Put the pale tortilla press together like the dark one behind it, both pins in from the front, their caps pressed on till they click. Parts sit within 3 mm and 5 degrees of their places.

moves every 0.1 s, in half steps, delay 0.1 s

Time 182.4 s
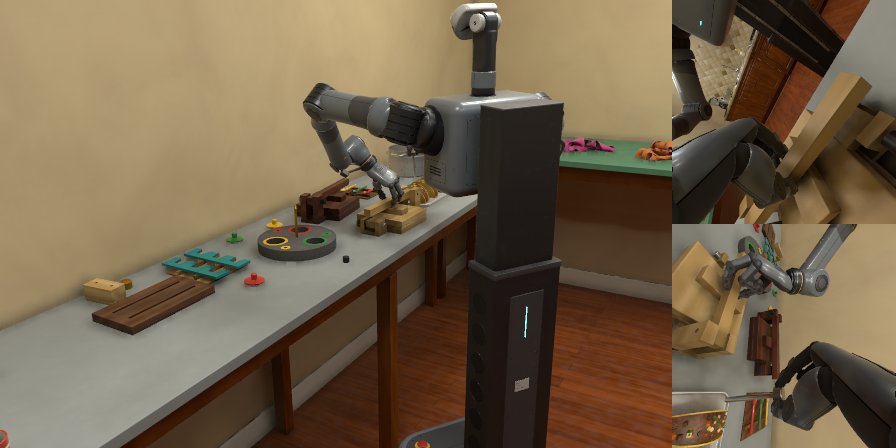C518 R568624831474580553406492466006t517531623i525561625m506545564r486543556e667609760 L541652780523591535418498557019t517472624i525437624m506437623r486458557e488559712

hold
L500502500500500500500
hold
hold
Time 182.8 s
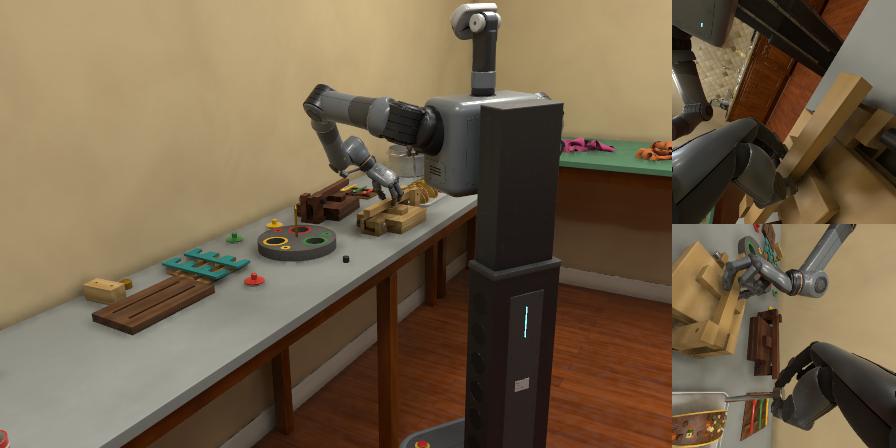C518 R568624831474580553406492466006t517531623i525561625m506545564r486543556e667609760 L541653781524591535418499558019t517472624i525437624m506437623r486458557e488559713

hold
Lt501484496i500507498m500508497
Lt499500500i500501500m500501500
Lt500501500i500499500m500499500
Lt500501500i500498500m500498500
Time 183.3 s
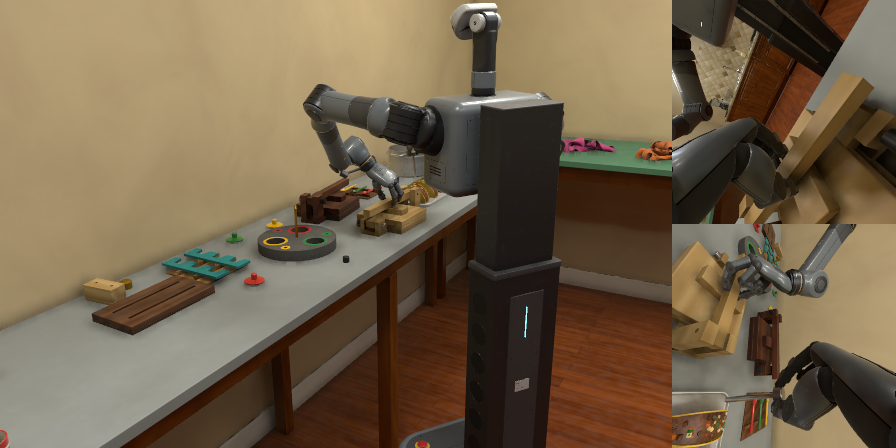C518 R568624831474580553406492466006t517531623i525561625m506545564r486543556e667609760 L541652780524591535418499558022t517474624i525436624m506437624r486458557e488559713

Lt500501500i500498500m500498500
Lt500502500i500497500m500498500
Lt500508499i501492500m500492500r500501504
Li501491500m500491500r500501505
Lt500505499r500501505
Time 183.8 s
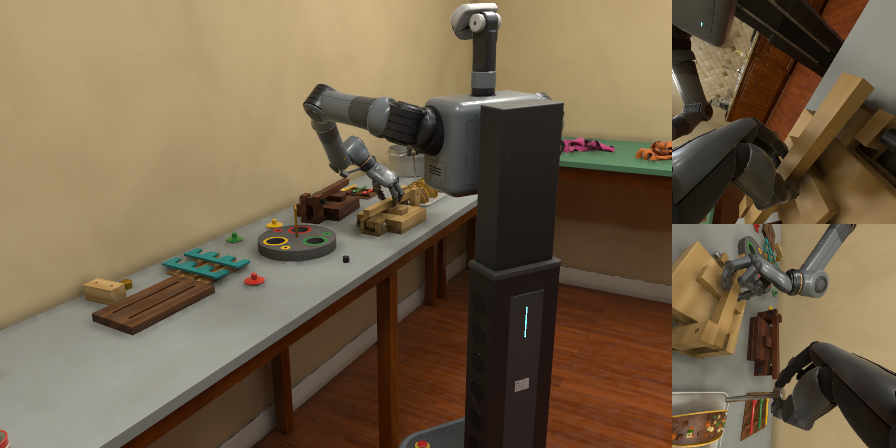C518 R568624831474580553406492466006t517531623i525561625m506545564r486543556e667609760 L541652780524591535418499558029t517478624i525432624m506432624r487458558e488559713

Lt500501500m500496501r500501505
Lr500501505
Li500499500
hold
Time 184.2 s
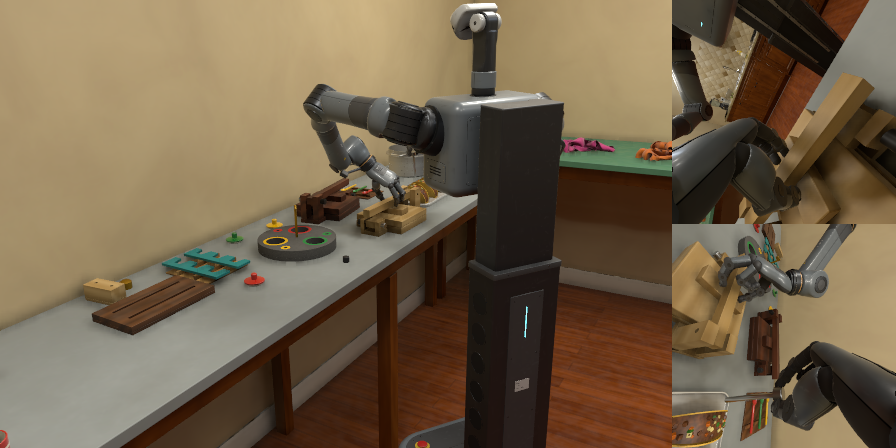C518 R568624831474580553406492466006t517531623i525561625m506545564r486543556e667609760 L541652780524591535418499558041t517482623i526425625m506425625r487459565e488559713

hold
L500484500
L500468500
L501454498498500499500
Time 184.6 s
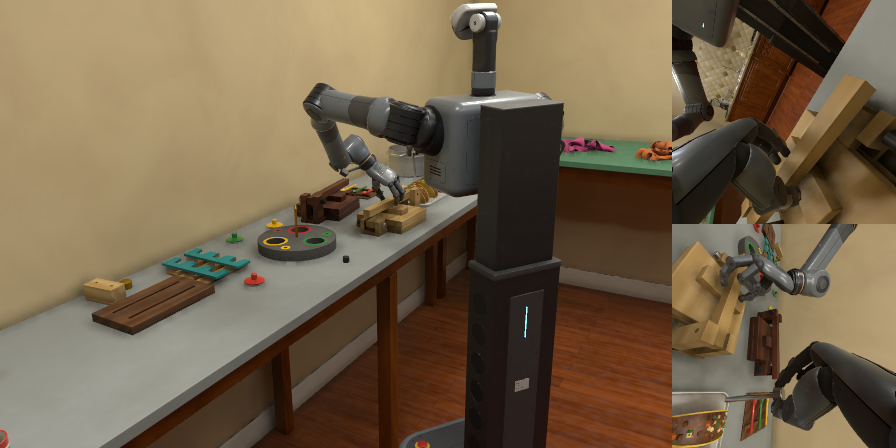C518 R568624831474580553406492466006t517531623i525561625m506545564r486543556e667609760 L540650781524591535418499558041t517482623i526424625m506424625r487460566e488559712

L501448498499502497500
L500452500
L500464500499500502500
L500482500
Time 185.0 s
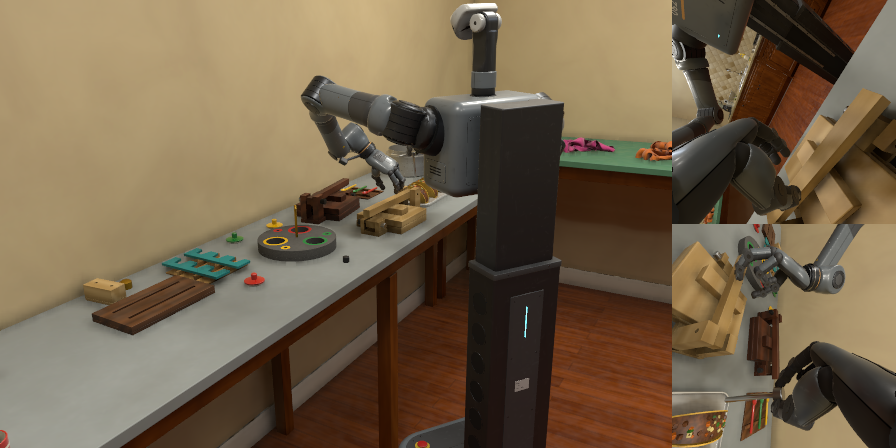C518 R568624831474580553406492466006t517531623i525561625m506545564r486543556e667609760 L541640780525590535419500558041t517482623i526424625m506424625r487460566e487553710

hold
L500500500
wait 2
Lt500503501i500496501m500504498
Lt500513501i501486502m500517488
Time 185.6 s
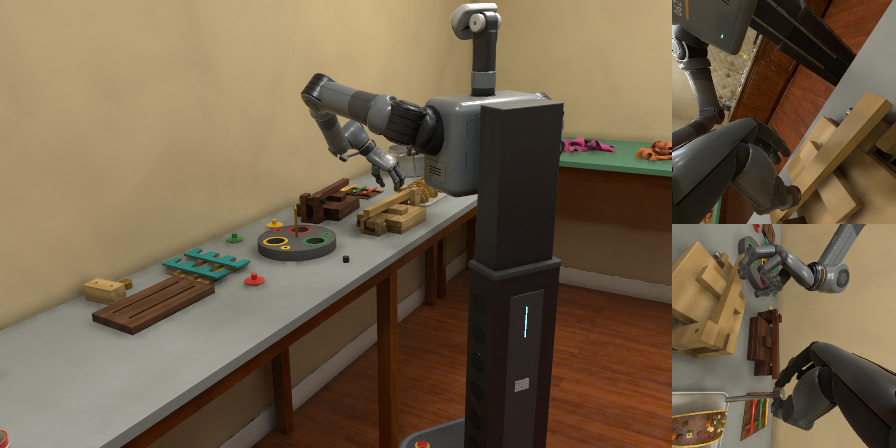C518 R568624831474580553406492466006t517531623i525561625m506545564r486543556e667609760 L541639780524591534419499558041t517482623i526424625m506424625r487460566e487552710

Ri499487495 Lt500523500i502477501m500530469
Lt500526498i502476498m500525459
Lt500519497m500514465
Li501493498m500503484
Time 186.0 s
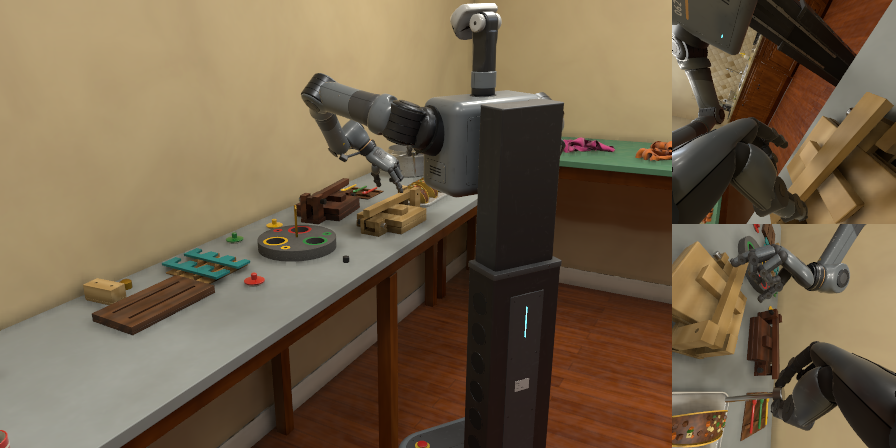C518 R568624831474580553406492466006t517531623i525561625m506545564r486543556e667609760 L541639780524591534419499558059t517503624i528401626m506453595r487460566e487552710

Lm500502493
Lm500500496
hold
hold
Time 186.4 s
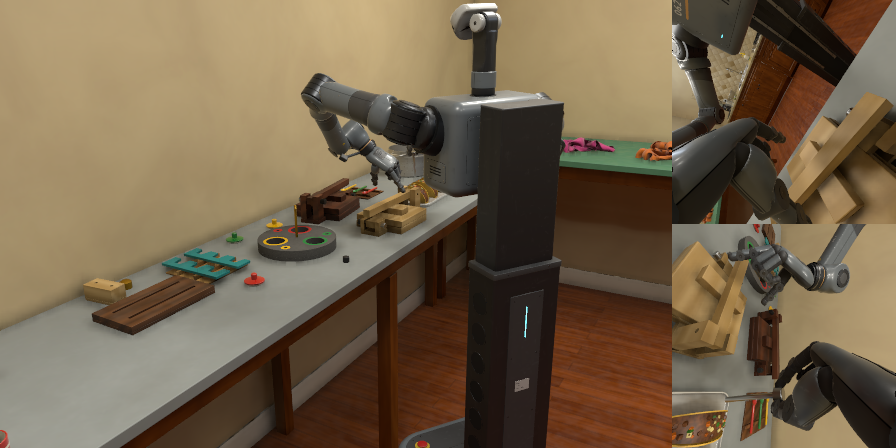C518 R568624831474580553406492466006t517531623i525561625m506545564r486543556e667609760 L541639780524591534419499558070t516512622i529395624m506457577r487460566e487552710

hold
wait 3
Le492514495
Le481534488
Le478546486
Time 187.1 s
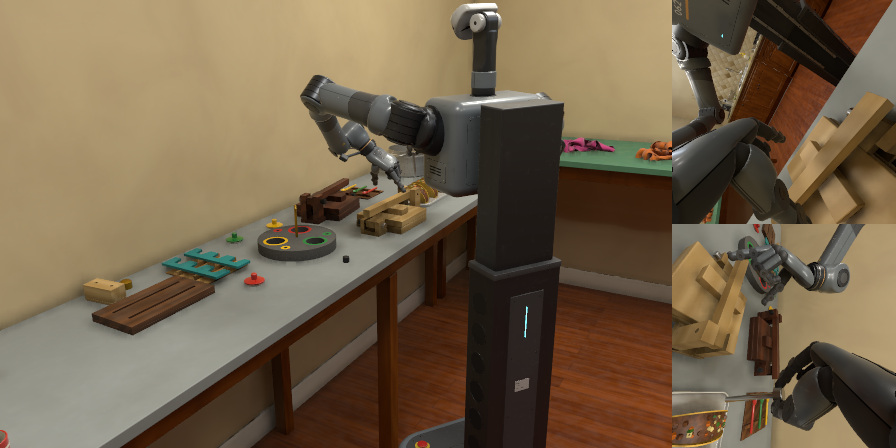C518 R568624831474580553406492466006t517531623i525561625m506545564r486543556e667609760 L541639780524591534419499558071t516512622i529395624m506456575r487460566e486553709

Le479550484
Le482548484
Le484552485
L501500498500500500500e489552488
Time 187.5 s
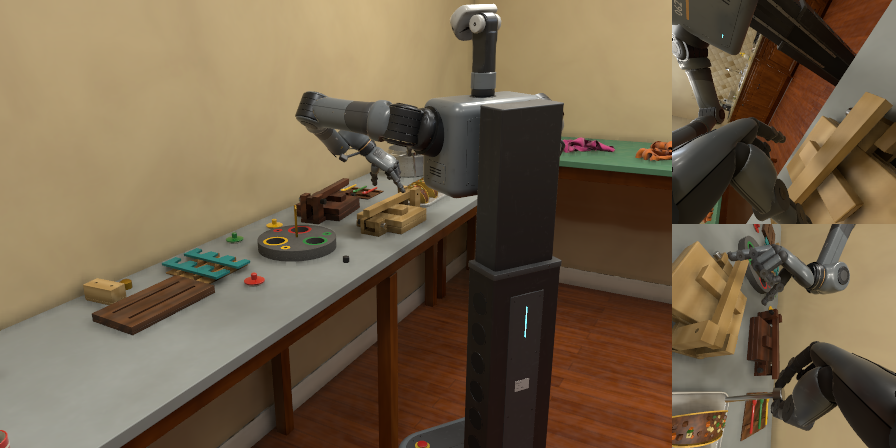C518 R568624831474580553406492466006t517531623i525561625m506545564r486543556e667609761 L540639780524591535419499558071t516512622i529395624m506456575r487460566e482563706

L500500500e492552490
Le497554491
Re497504498 Le500556488
Le499540490
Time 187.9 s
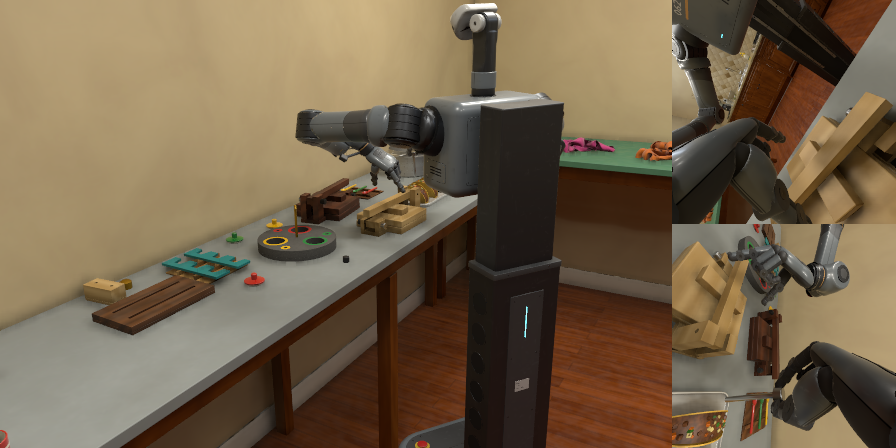C518 R568623831474580553406492466006t517531623i525561625m506545564r486543556e667609761 L541639780524591535419499558071t516512622i529395624m506456575r487460566e480574704

hold
hold
hold
hold
hold
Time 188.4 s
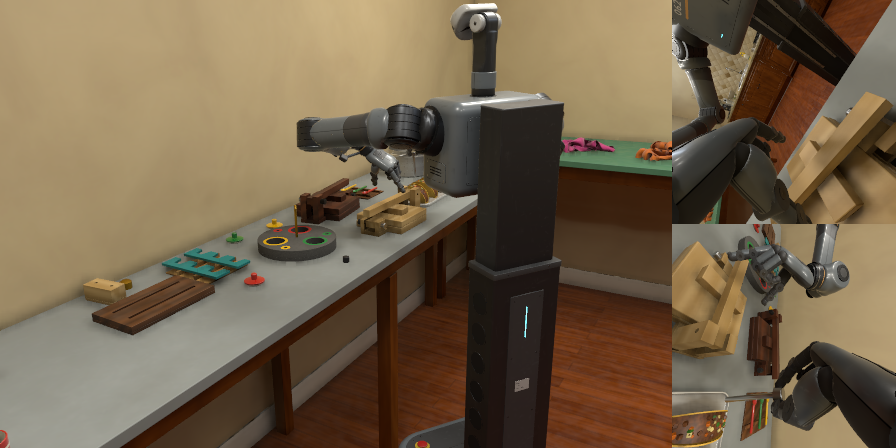C518 R568624831474580553406492466006t517531623i525561625m506545564r486543556e666609760 L541639780524591535419499558071t516512622i529395624m506456575r487460566e480579703

L489494476503496495500t500496501i500501500
L476488449506492490500t500487502i499506501
L463492424506490487500t500482502i499511501
L457498408505492489500t500485501i498515501
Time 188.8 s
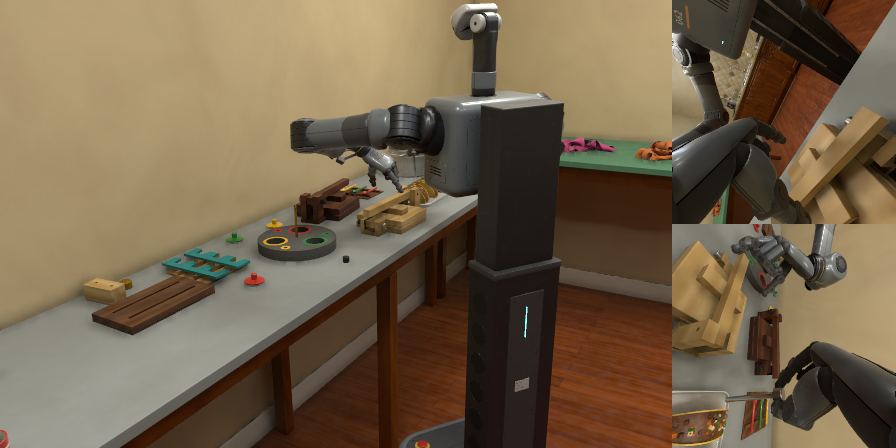C518 R568624831474580553406492467006t517531623i525561625m506545564r486543556e666609760 L538637774527588538416501555061t516505623i529399625m506456575r487460566e476579696

L454504401504494491500t500488500i499513500
L457508404504496491500t500488500i499512500
L458510406503496492500i499511500
L457510404503496492500t500493500i499512500
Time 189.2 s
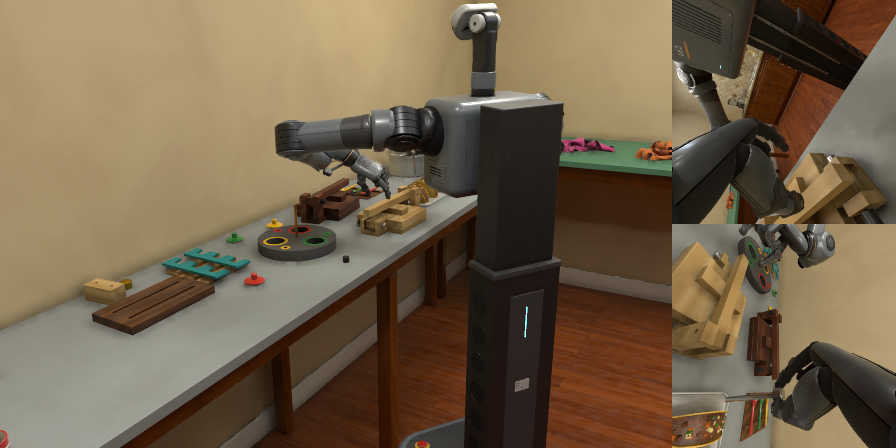C518 R568624831474580553406492466006t517531623i525561625m506545564r486543556e666609760 L528638753531585543414505551036t517488624i527416625m506456575r487460566e468577672

L456510405503496492500t500497500i499506500
L456512403503496492500t500499500i499505500
L456514403502496494500t500499500i500503500
L456514405502496494500t500497500
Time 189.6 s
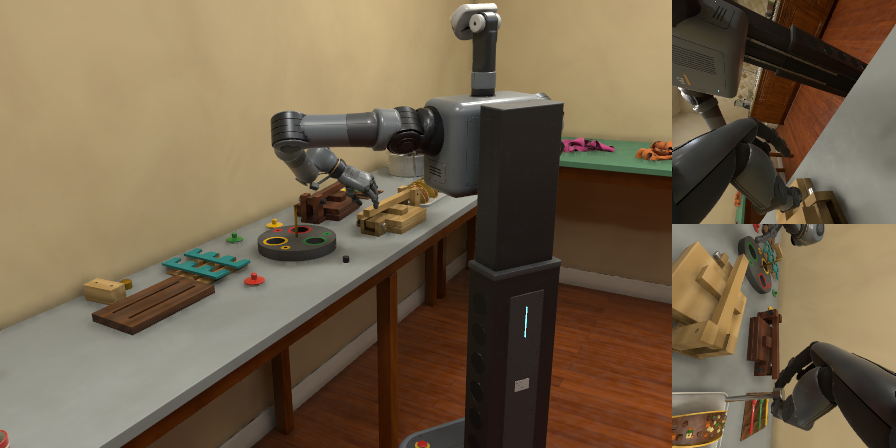C518 R568624831474580553406492466006t517531623i525561625m506545564r486543556e666609760 L518641732533582546413509548027t517484624i526425625m506456575r487460566e468568650

L458516406503496492500i500504500
L456518405503496492500t501489498i499512497m500500498r500500498
L456522405503494492500t500498500i500502500m500501500r500500501
L456526405503494492500t500501500i500496500m500500501r500500501
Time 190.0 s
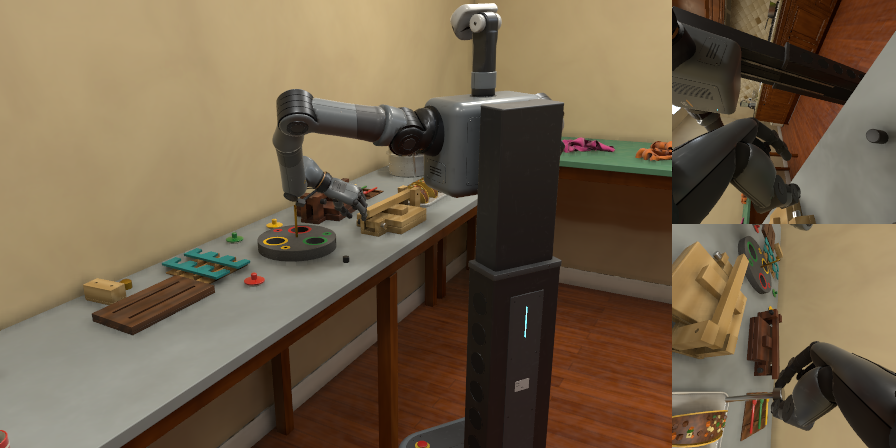C518 R568624831474580553406492466006t517531623i525561625m506545564r486543556e666609760 L509644711536579549411512545016t517477623i525433624m506456574r487460566e473554636

L459536409505494492500m500500501
L464544420506494490500
L472546439505494489500
L483540460503494492500
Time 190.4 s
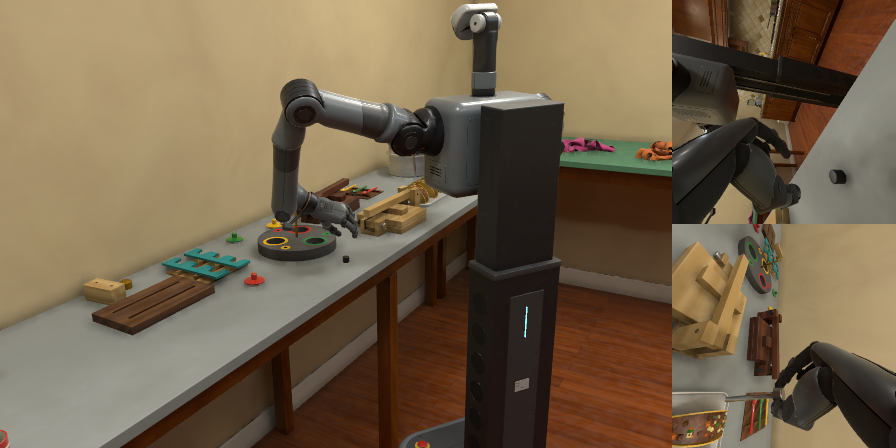C518 R568624831474580553406492466006t517531623i525561625m506545564r486543556e666609760 L501652693539575554410517541023t517480623i526427625m506456575r487460567e477548632

L491524480
L497508493500500500500
L500500500500500500500
hold
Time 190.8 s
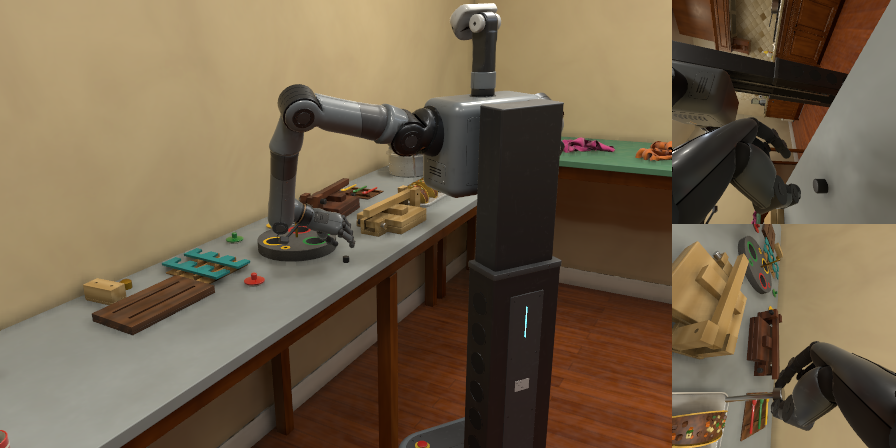C518 R568624831474580553406492466006t517531623i525561625m506545564r486543556e666609760 L499656689540573556410519539023t517480623i526427625m506456575r487460567e476551632

L502502501
L502518511
L503536521
L503548528
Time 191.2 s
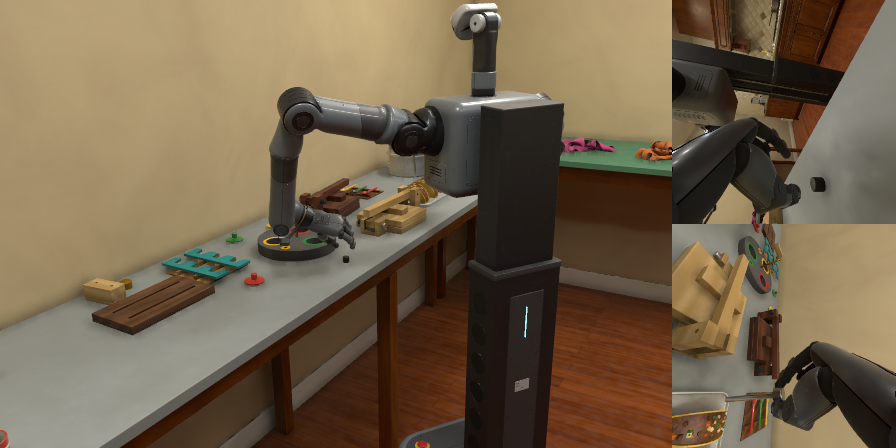C518 R568624831474580553406492466006t517531623i525561625m506545564r486543556e666609760 L499659691540573556410519539023t517480623i526427625m506456575r487460567e475552633

L503552528
L506544520
L507530512
L505516503
